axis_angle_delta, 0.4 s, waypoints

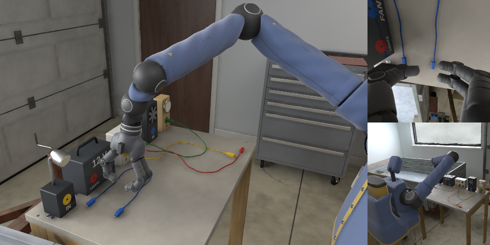R 784 150 85, 11 18 -98, -99 -6 -12, 38, tips 0 -31 158, 15 30 160, -15 30 160. Base. Camera 254 779 667, 41 -81 -42, -89 -46 2

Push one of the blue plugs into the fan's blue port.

position: -0.8 3.1 -3.8; rotation: -0.30 0.60 0.74 10.7; gripper: 3.9; thumb: 0.0 0.0 0.1; index: 0.0 0.0 0.0; middle: 0.0 0.0 0.0
base: 0.0 0.0 0.0
